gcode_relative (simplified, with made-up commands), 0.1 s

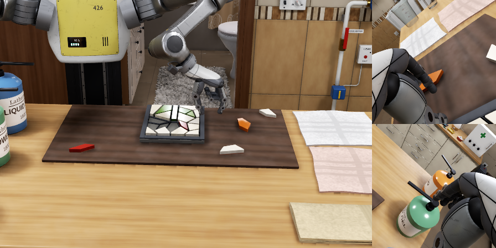R 614 -239 321, 0 0 -100, 100 0 0, 104, tips 9 -10 133, 25 112 135, 7 113 135, -11 113 131. L 653 369 76, 1 8 -100, -11 -99 -8, 23, tips 14 -24 135, 16 -78 136, 6 -47 79, -11 -44 71. Base. Camera 2103 88 733, -89 13 -43, 13 99 1

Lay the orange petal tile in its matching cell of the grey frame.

T2 G91 G1 X-2.7 Y26.1 Z-1.4 A-0.7 B0.4 C-2.1 S27.3
